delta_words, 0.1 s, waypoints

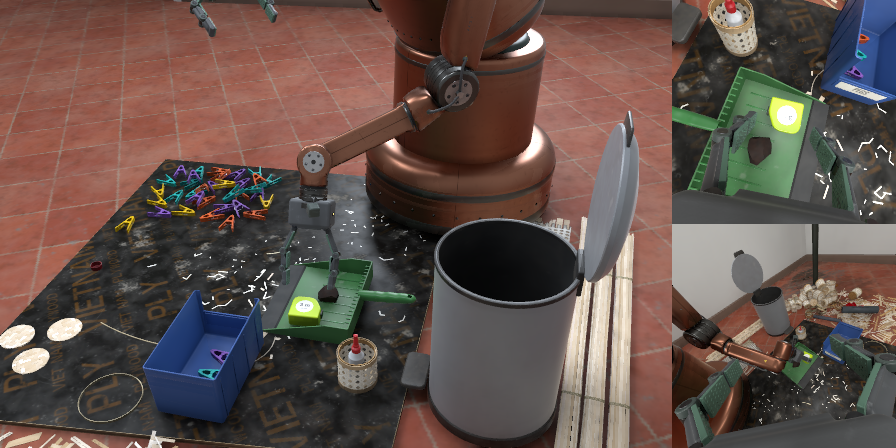R -216 454 1461, 48 54 -69, -82 -1 -58, 138. L -103 953 1203, -10 89 -45, -98 0 21, 92. Camera 1055, -2 56 83, 100 4 0

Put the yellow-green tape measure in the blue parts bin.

R near 1 tipaway 0 L left 2 down 26 near 10 tipaway 0
